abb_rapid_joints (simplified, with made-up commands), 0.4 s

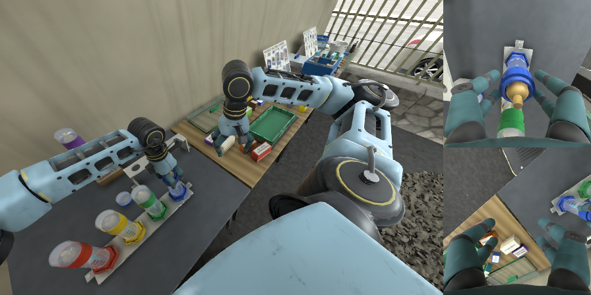R joints 91 81 -77 134 99 -99 -10, 342 -280 264, 0 0 -100, 44 90 0, 68, tips 18 -42 131, 19 42 131, -19 42 131, -19 -42 131. L joints 88 1 -97 77 -90 83 -87, 444 -77 152, -1 0 -100, -96 -29 0, 54, tips 19 35 130, 19 -35 131, -19 -35 131, -19 35 131. Torso joints 716. Base. Camera 114 -51 633, 51 -41 -76, -63 -78 0
T_ROB_R: MoveAbsJ [90.7,81.3,-77.4,134.1,99.4,-99.3,-10.2], v10, fine, tool0;
T_ROB_R: g_MoveTo 67.6;
T_ROB_R: Set_thumb [18.3,-42.0,130.7];
T_ROB_R: Set_index [18.6,41.7,130.8];
T_ROB_R: Set_middle [-18.6,41.9,131.1];
T_ROB_R: Set_ring [-18.6,-41.9,131.0];
T_ROB_L: MoveAbsJ [88.4,0.6,-97.2,77.0,-89.8,82.6,-86.9], v10, fine, tool0;
T_ROB_L: g_MoveTo 53.6;
T_ROB_L: Set_thumb [19.1,34.8,130.3];
T_ROB_L: Set_index [18.6,-35.0,130.7];
T_ROB_L: Set_middle [-18.6,-35.1,130.7];
T_ROB_L: Set_ring [-18.6,35.0,130.9];
Set_torso [715.8];
Set_base [0.0,0.0,0.0];

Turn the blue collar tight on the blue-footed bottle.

T_ROB_R: g_MoveTo 67.7;
T_ROB_R: Set_thumb [18.4,-42.8,130.5];
T_ROB_R: Set_index [18.6,42.7,130.6];
T_ROB_R: Set_middle [-18.6,42.5,130.9];
T_ROB_R: Set_ring [-18.6,-42.9,130.8];
T_ROB_L: MoveAbsJ [88.5,0.5,-97.2,77.0,-89.9,82.9,-48.3], v10, fine, tool0;
T_ROB_L: g_MoveTo 54.2;
T_ROB_L: Set_thumb [19.1,35.1,130.3];
T_ROB_L: Set_index [18.6,-35.4,130.7];
T_ROB_L: Set_middle [-18.6,-35.5,130.8];
T_ROB_L: Set_ring [-18.6,35.5,130.9];
